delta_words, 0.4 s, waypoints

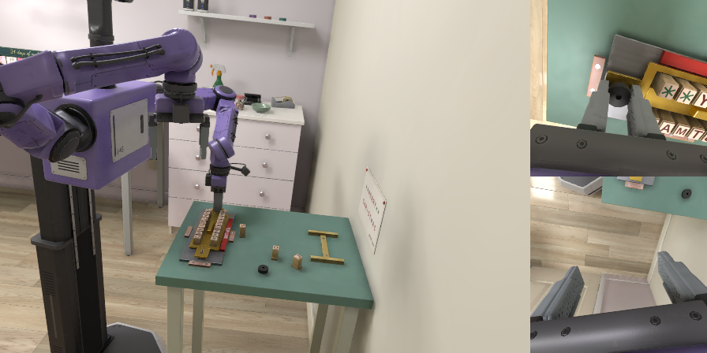R -160 294 819, 0 100 0, 96 0 28, 94. L -104 626 1235, 0 100 0, 4 0 -100, 26. Base. Camera 666, 4 38 93, 100 -10 0

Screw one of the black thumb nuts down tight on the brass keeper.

R right 0 L down 1 cw 58 close 26 B500500500
